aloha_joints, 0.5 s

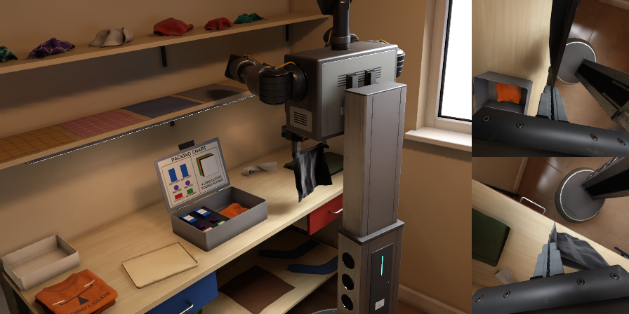R joints 100 16 -128 139 -57 -18 -30, 328 -173 1062, 0 1 -100, -80 59 1, 2. L joints 92 -9 -112 129 -72 -12 149, 284 21 1061, 1 0 -100, -97 -23 -1, 2. Torso joints 938. Base. Camera -1105 1080 1746, 81 -45 -36, -51 -86 -7
[1.604, -0.159, -1.947, 2.251, -1.258, -0.215, 2.600, 0.02, 1.753, 0.285, -2.241, 2.419, -0.997, -0.319, -0.528, 0.02, 0.938, 0.000, 0.000, 0.000]

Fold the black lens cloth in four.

[1.602, -0.153, -1.945, 2.250, -1.255, -0.208, 2.592, 0.00, 1.755, 0.281, -2.244, 2.418, -1.003, -0.317, -0.519, 0.02, 0.938, 0.000, 0.000, 0.000]
